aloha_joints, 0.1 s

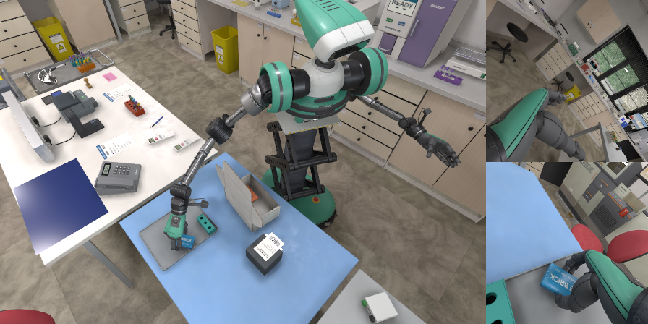R joints -8 45 33 73 51 -49 -8, 376 -686 22, 2 -1 -100, 87 -48 2, 47, tips 14 14 125, 24 76 125, 6 77 125, -10 43 56, -22 42 51. L joints -36 14 34 130 50 -14 77, 406 420 223, 90 -44 -6, -43 -89 15, 96, tips 15 12 123, 21 -106 124, 4 -106 125, -13 -107 122, -28 -104 102. Torso joints 243. Base. Camera 922 -552 1070, -64 15 -75, 26 97 -2
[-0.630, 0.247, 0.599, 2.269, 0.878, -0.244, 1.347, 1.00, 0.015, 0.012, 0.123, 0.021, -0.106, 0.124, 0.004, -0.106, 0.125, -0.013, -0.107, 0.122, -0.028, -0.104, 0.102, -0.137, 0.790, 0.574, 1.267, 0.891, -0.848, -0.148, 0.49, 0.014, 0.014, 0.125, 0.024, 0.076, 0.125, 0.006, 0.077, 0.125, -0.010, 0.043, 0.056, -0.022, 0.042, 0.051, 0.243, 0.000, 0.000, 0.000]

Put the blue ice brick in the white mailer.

[-0.630, 0.248, 0.599, 2.268, 0.879, -0.244, 1.347, 1.00, 0.015, 0.012, 0.123, 0.021, -0.106, 0.124, 0.004, -0.106, 0.125, -0.013, -0.107, 0.122, -0.028, -0.104, 0.102, -0.035, 0.804, 0.485, 1.221, 0.866, -0.842, -0.134, 0.33, 0.016, 0.029, 0.123, 0.024, 0.069, 0.125, 0.006, 0.070, 0.123, -0.011, 0.042, 0.056, -0.021, 0.042, 0.051, 0.243, 0.000, 0.000, 0.000]
